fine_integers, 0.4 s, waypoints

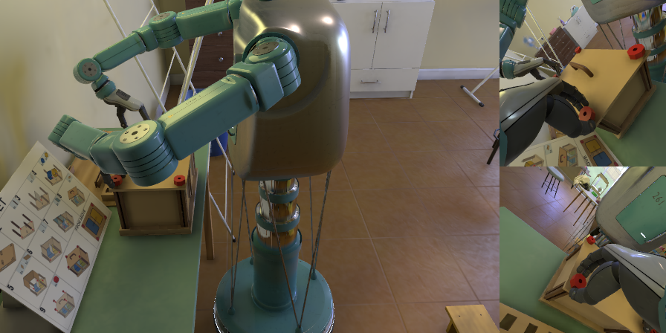R 450 -135 932, 0 0 -100, -99 11 0, 34, tips 15 23 124, 24 72 125, 6 72 125. L 451 133 932, 0 0 -100, 27 96 0, 30, tips 16 -26 124, 23 -71 125, 7 -71 125. Base. Camera 123 1048 1597, -3 -82 -57, -100 4 -1
44962,-13471,93240,20995,-23349,-55,3392,1503,2283,12428,2387,7171,12538,603,7178,12506,45088,13331,93173,-4256,-31105,55,3023,1552,-2550,12375,2349,-7096,12478,656,-7051,12474,0,0,0

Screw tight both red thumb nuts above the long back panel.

45044,-13400,93267,20998,-23349,-59,3575,1501,2146,12425,2389,7143,12539,603,7278,12506,45067,13392,93177,-4346,-31092,73,3585,1549,-2118,12412,2395,-7173,12525,610,-7247,12522,2,-2,1
